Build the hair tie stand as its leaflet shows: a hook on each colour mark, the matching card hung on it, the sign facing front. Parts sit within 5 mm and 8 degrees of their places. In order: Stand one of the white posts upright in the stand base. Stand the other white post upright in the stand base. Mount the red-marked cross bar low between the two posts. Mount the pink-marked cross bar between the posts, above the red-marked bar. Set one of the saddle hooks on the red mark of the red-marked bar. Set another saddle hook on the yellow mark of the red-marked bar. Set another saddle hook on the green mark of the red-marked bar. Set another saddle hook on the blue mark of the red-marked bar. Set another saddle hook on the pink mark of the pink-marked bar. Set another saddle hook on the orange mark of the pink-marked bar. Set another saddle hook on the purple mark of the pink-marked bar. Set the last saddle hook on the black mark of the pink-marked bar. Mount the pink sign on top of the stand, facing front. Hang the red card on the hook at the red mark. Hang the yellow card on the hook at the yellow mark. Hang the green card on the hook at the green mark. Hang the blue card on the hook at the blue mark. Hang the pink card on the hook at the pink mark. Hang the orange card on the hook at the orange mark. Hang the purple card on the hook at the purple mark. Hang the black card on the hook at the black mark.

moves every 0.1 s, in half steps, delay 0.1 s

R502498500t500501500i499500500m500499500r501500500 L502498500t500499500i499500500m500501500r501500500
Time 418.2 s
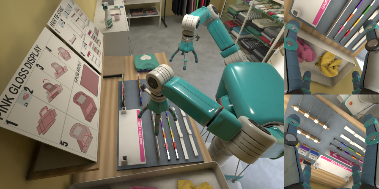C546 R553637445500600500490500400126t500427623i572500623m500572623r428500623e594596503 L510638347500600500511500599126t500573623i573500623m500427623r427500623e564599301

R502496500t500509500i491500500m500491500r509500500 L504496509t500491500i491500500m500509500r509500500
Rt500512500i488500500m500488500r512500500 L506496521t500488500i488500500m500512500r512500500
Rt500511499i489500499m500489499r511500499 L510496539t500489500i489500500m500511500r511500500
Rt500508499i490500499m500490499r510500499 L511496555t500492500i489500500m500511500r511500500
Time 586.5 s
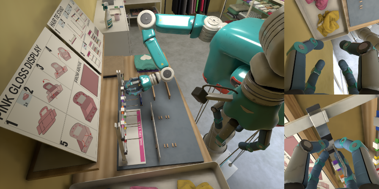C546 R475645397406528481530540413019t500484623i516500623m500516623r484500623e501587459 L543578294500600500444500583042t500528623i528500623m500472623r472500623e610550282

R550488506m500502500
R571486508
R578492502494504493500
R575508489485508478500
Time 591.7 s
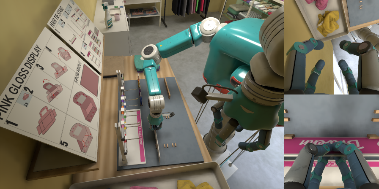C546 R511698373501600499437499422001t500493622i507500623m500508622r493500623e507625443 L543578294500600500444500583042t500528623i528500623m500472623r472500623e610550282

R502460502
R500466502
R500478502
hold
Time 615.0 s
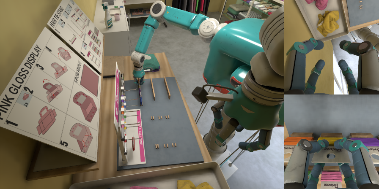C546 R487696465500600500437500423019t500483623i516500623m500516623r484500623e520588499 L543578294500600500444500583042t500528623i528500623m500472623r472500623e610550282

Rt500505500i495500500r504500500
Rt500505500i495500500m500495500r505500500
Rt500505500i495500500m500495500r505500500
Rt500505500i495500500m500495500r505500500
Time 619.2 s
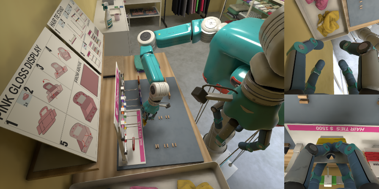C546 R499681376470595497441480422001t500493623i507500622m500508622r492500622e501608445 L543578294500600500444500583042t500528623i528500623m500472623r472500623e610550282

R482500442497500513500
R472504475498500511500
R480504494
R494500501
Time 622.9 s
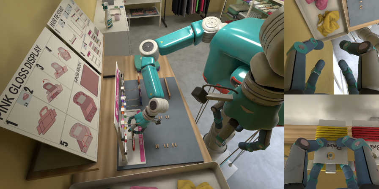C546 R481682362441580495451459423026t500480623i520500623m500520623r480500623e503612431 L543578294500600500444500583042t500528623i528500623m500472623r472500623e610550282

R513466502e494478501
R524452505
R534448517
R537462550501500496500
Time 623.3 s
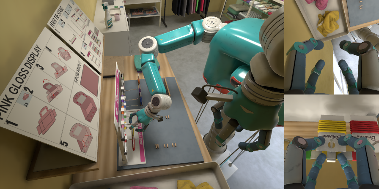C546 R485675362441580495451459423035t500475623i524500623m500524623r476500623e502608431 L543578294500600500444500583042t500528623i528500623m500472623r472500623e610550282

R529484584500500492500
R521496604500500488500
R516500607502500487500e498474598
R510500608502500487500
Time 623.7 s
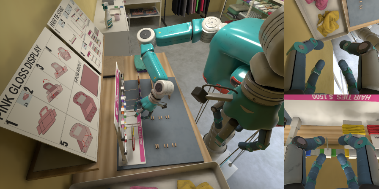C546 R490672381446584495449462423036t500475623i525500623m500524623r476500623e500604446 L543578294500600500444500583042t500528623i528500623m500472623r472500623e610550282

R504498607501502485500
R494498609501502484500
R485496607501500485500
R477494607503500485500
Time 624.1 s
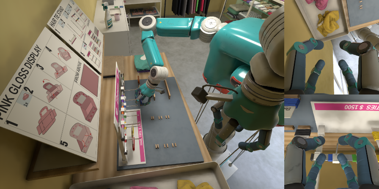C546 R490672404456590496445469423036t500475623i525500623m500524623r475500623e503597469 L543578294500600500444500583042t500528623i528500623m500472623r472500623e610550282

R470494604503500483500
R464492601501500484500
R457494601501500484500
R453494598500502482500
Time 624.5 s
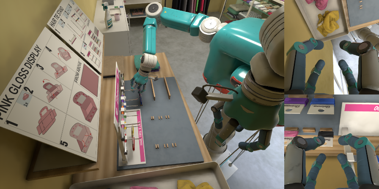C546 R483671426466594497442476422036t500475623i525500623m500524623r475500623e512587488 L543578294500600500444500583042t500528623i528500623m500472623r472500623e610550282

R448494596502502481500
R446496595503500483500
R446498593501500484500
R446500593501500484500
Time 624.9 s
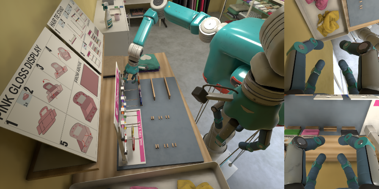C546 R472671447479598498438485423036t500475623i525500623m500524623r475500623e519581496 L543578294500600500444500583042t500528623i528500623m500472623r472500623e610550282

R448502594500500482500e500502500
R452504594500498482500e492504491
R455510591503498483500e485518487
R462526583503500485500
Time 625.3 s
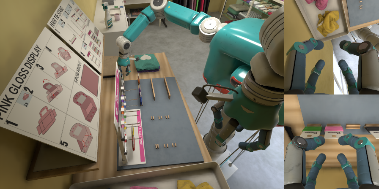C546 R460672467492600498437494423036t500475623i525500623m500524623r475500623e520581497 L543578294500600500444500583042t500528623i528500623m500472623r472500623e610550282

R474540571502500487500
R485544544501500494500
R495538517
R500520502
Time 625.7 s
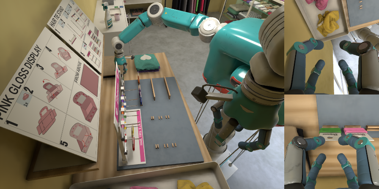C546 R455681480500600500436500423036t500475623i525500623m500524623r475500623e516589493 L543578294500600500444500583042t500528623i528500623m500472623r472500623e610550282

R502504500500500500500
hold
hold
R498512502t500504500i496500500m500496500r503500500
R497530505i495500500r504500500
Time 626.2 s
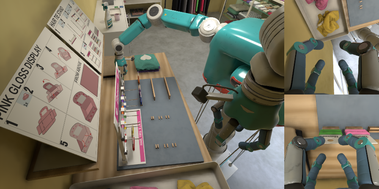C546 R455683479500600500436500423036t500475623i525500623m500524623r475500623e515591492 L543578294500600500444500583042t500528623i528500623m500472623r472500623e610550282

R501544504t500504500m500496500
R501548504t500504500i495500500m500496500r504500500
R500540502t500501499i498500499m500498499r502500499
R502530500t500505498i492500497m500492497r507500497
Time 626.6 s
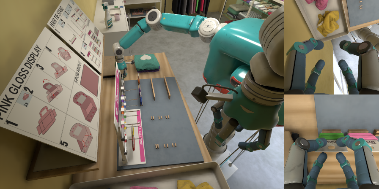C546 R455692480500600499436500423027t500480623i520500623m500520623r479500623e513597490 L543578294500600500444500583042t500528623i528500623m500472623r472500623e610550282

R502514500t500501500i498500500m500498500r501500500
Rt500505499i493500498m500494498r506500498
Rt500507497i489500495m500490495r510500495
Rt500499501i500500501m500500501r499500501
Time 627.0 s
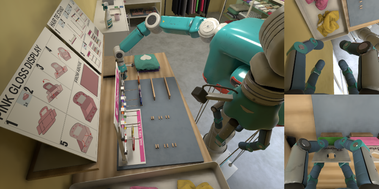C546 R455696480500600500436500423019t500483622i515500622m500516622r483500622e513600489 L543578294500600500444500583042t500528623i528500623m500472623r472500623e610550282

Rt500499502i502500503m500502503r498500503
Rt500500503i507500504m500507504r497500504
Rt500503501r501500502
Rt500505500r504500500
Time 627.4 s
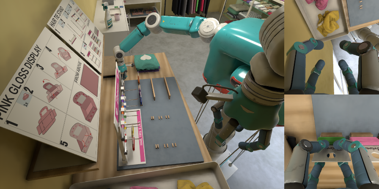C546 R455696480500600500436500423016t500485623i514500623m500515623r485500623e513600489 L543578294500600500444500583042t500528623i528500623m500472623r472500623e610550282

Rt500505500i501500500m500502500r505500500
Rt500505500r505500500
Rt500505500r505500500
Rt500505500r505500500
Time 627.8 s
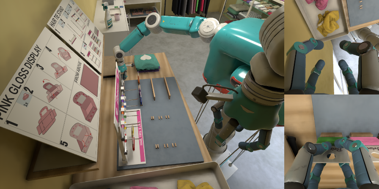C546 R455696480500600500436500423014t500491623i516500623m500518623r489500623e513600489 L543578294500600500444500583042t500528623i528500623m500472623r472500623e610550282

Rt500503498i495500498m500495498r505500497
Rt500506495i489500495m500489495r511500493
Rt500510492i484500491m500484492r516500489
Ri487500493
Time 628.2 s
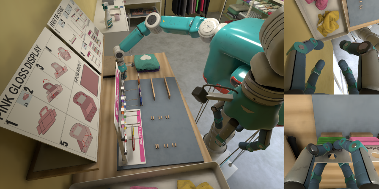C546 R455696480500600500436500423007t500493623i512500622m500514621r491500623e513600489 L543578294500600500444500583042t500528623i528500623m500472623r472500623e610550282

Ri491500495m500493496r514500491
Rt500509495m500494497
hold
hold
R502486500
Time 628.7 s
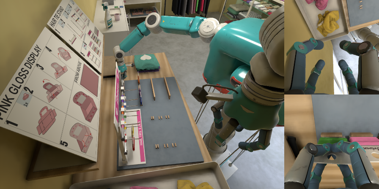C546 R455696480500600500436500423002t500493622i508500619m500509619r492500622e513600489 L543578294500600500444500583042t500528623i528500623m500472623r472500623e610550282

R502474502
R500464502
R500460502i492499495r513499492
R500464502
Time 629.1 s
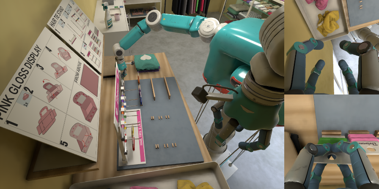C546 R455691480500600500436500423002t500493622i508500619m500509619r492500622e514597490 L543578294500600500444500583042t500528623i528500623m500472623r472500623e610550282

R502472500i491499495r513499492
R502482500i491499495r513498492
Ri491498495r513498492
Ri491498495r513498492
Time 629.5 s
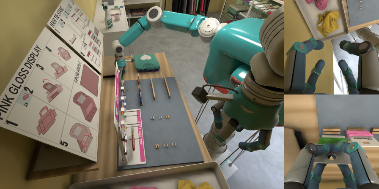C546 R455686480500600500436500423002t500493622i508500619m500509619r492500622e515593492 L543578294500600500444500583042t500528623i528500623m500472623r472500623e610550282

R500498502i491498495r513498492
Ri491498494r513498492
R504496499i491498494r513498492e498492498
R517488492500500502500i491498494r513498492
R529476484501500506500i491498494r513497492
R549468470500500510500i491497494r513497492
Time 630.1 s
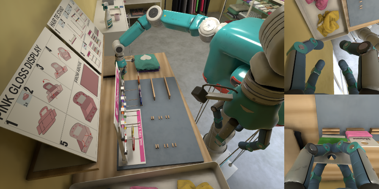C546 R456686479499600500436499423002t500493622i507500619m500509619r492500622e515591492 L543578294500600500444500583042t500528623i528500623m500472623r472500623e610550282

R559462451500500512500i491497494r513497492
R562466434500498512500i491497494m499495497r513497492
R557474421500498512500i491497494r513497492
R554480413500500510500i491497494r513497492
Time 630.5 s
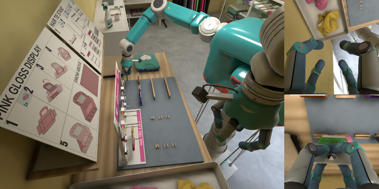C546 R467679469491600500437494422002t500493622i507500619m500509619r492500622e521581499 L543578294500600500444500583042t500528623i528500623m500472623r472500623e610550282

R549484408500500508500i491497494r513497492
R546488407500500508500i491497494m499495498r513497492
R542490406500500508500i491497494m499495498r513497492
R540492406499500506500i491497494m499495498r513497492e468516464
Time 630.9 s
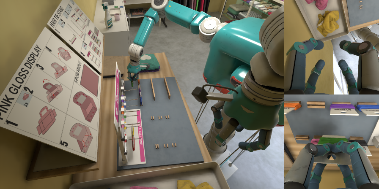C546 R478676450484599500438490422002t500494622i507500619m500509619r492500622e520580498 L543578294500600500444500583042t500528623i528500623m500472623r472500623e610550282

R538496405499500506500i491497494m499495497r513497492
R537496403500500508500i491497494m499495497r513496492
R537498403500500508500i491497494m499495497r513496492
R535500403500500508500i491497494m499495498r513496492
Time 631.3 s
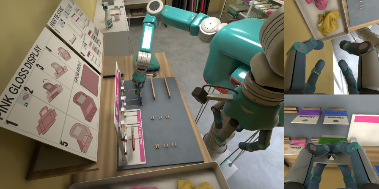C546 R486675429478598500439487422002t500494622i507500619m500509619r492500622e513585489 L543578294500600500444500583042t500528623i528500623m500472623r472500623e610550282

R533502403500500508500i491496494m499495498r513496492
R531504402500500508500i490496494m499495498r513496492
R530504400500500508500i490496494m499495498r513496492e467532407
R531508402500500510500i490496494m499495497r513496492
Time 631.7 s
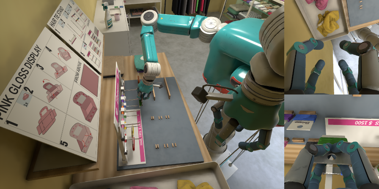C546 R493676407473596500440483422002t500494622i507500619m500509620r492500622e504594473 L543578294500600500444500583042t500528623i528500623m500472623r472500623e610550282

R525510403500498512500i490496494m499495497r513496492
R511516412501498514500i490496494m499495498r513496492
R495520427499500516500i490496494m499496498r513496492
R481518457499500515500i490496494m499496498r513496492
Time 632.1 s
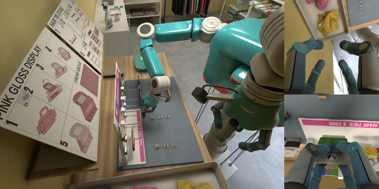C546 R498679386464593500442478421002t500494622i507500619m500509619r492500622e500601451 L543578294500600500444500583042t500528623i528500623m500472623r472500623e610550282

R472510485500500510500t500508495i490496494m499496498r513496492
R482504500i490496494m499496498r513496492
R494500501i490496494m499496498r513496492
Ri490496494m499496498r513495493
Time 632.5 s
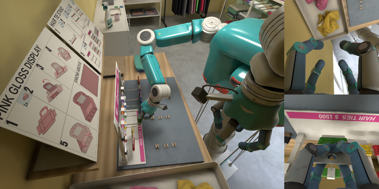C546 R493682381457590501444474421002t500493622i507500619m500509620r492500622e500605445 L543578294500600500444500583042t500528623i528500623m500472623r472500623e610550282

Ri490496494m499496498r513495493
R500496502i490496494m499496498r513495493
R488496500498498502500i490496494m499496498r513495492
R477496499i490495494m499496498r513495492
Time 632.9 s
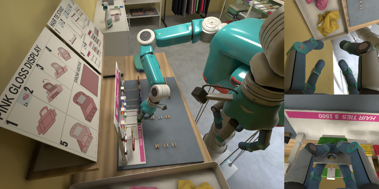C546 R492682381457590500444474421002t500493622i507500619m500509620r492500622e500605445 L543578294500600500444500583042t500528623i528500623m500472623r472500623e610550282

R473498499499500504500i490495494m499496498r513495492
R475498499499500504500i490495494m499496498r513495492
R480500500499500506500i490495494m499496498r513495492
R482500500498500511500i490496494m499496498r513495492
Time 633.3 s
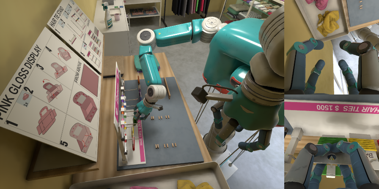C546 R486682380455589499445471421002t500493622i507500619m500509620r492500622e500605446 L543578294500600500444500583042t500528623i528500623m500472623r472500623e610550282

R485500499499500515500i490496494m499496498r513495492
R485498499497500517500i490496494m498496498r513495492
R485498499497500517500i490496494m498496498r513495492
R488498500497500517500i490496494m498496498r513494492e500500492
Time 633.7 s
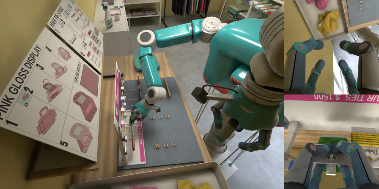C546 R482682380445584498449465422002t500493622i507500619m500509620r492500622e501606445 L543578294500600500444500583042t500528623i528500623m500472623r472500623e610550282

R488496500499500515500i490496494m498496498r513494492e500500492
R489494498498498513500i490496494m498496498r513494492
Ri490496494m498496498r513494492
Ri490496494m498496498r513494492
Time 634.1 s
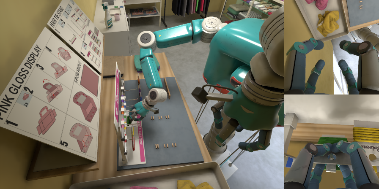C546 R479682379437578497453459422002t500493622i507500619m500509620r492500622e501606444 L543578294500600500444500583042t500528623i528500623m500472623r472500623e610550282

Ri490496494m498496498r513494492
Rt499508496i490496494m498496498r513494492
Rt500506497i493498495m499497498r510497494
Rt500502499i497499498m500499499r504498498
Rt500499500i501500500m500501500r499500500
Rt500498500i502500500m500502500r498500500
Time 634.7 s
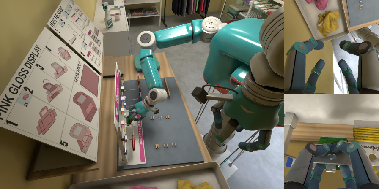C546 R479682379437578497453459422003t500493622i508500619m500510620r492500622e501607444 L543578294500600500444500583042t500528623i528500623m500472623r472500623e610550282

Rt500497499i503500500m500503500r497500499
Rt500496499i504500500m500504500r496500499
Rt500489500i510500502m500510502r490500500
Ri509500503m500509503r492500501
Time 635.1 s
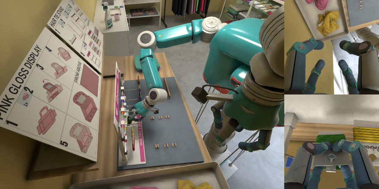C546 R479682379437578497453459422009t500489622i511500619m500512620r488500622e501607444 L543578294500600500444500583042t500528623i528500623m500472623r472500623e610550282

Rt500494501m500506503
Ri502500502m500501502
Ri501500501
hold
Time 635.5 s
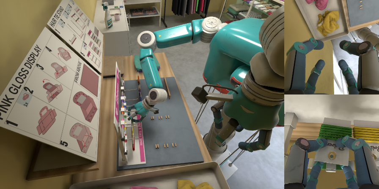C546 R479682379437578497453459422027t500480623i519500622m500521623r481500623e501607444 L543578294500600500444500583042t500528623i528500623m500472623r472500623e610550282

hold
hold
hold
hold
